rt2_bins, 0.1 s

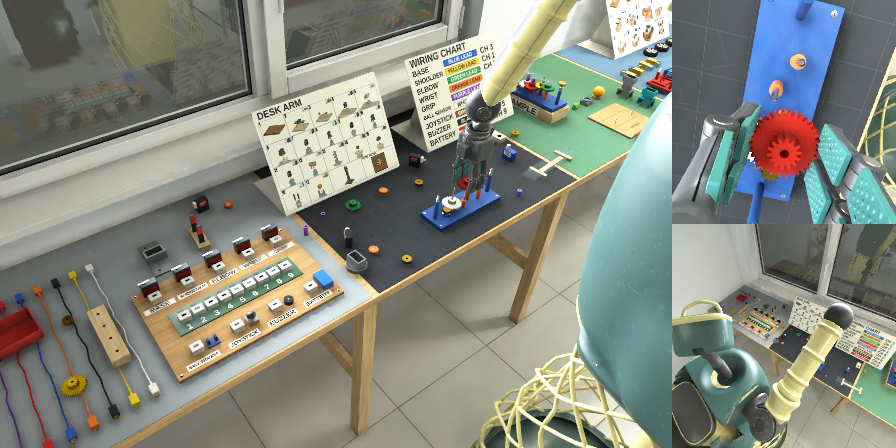R 650 -21 108, 0 0 -100, -99 -13 0, 48. Base. Camera -286 824 1017, 68 -32 -66, -43 -90 0

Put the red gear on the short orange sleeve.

0 128 128 127 128 128 128 159 128 128 128
